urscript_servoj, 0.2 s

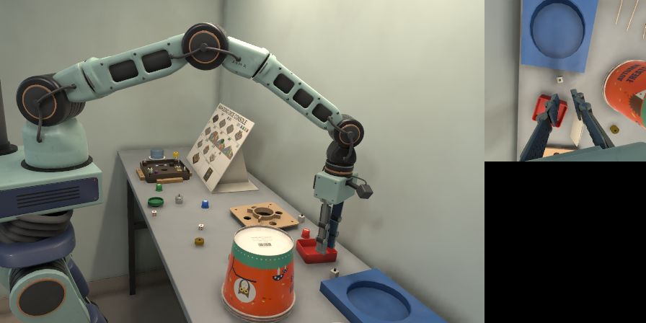R joints 39 62 3 60 -4 58 43, 543 -393 90, -1 0 -100, -98 -20 1, 30. Torso joints 417. Base. Camera -127 -904 543, 58 75 -31, 81 -59 7
servoj([0.6815, 1.0905, 0.0583, 1.0442, -0.0633, 1.0182, 0.7475])
rq_move(199)
set_torso([0.417])
set_base([0.000, 0.000, 0.0000])

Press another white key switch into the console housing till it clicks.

servoj([0.6935, 1.1919, 0.0405, 0.8975, -0.0455, 1.0534, 0.7821])
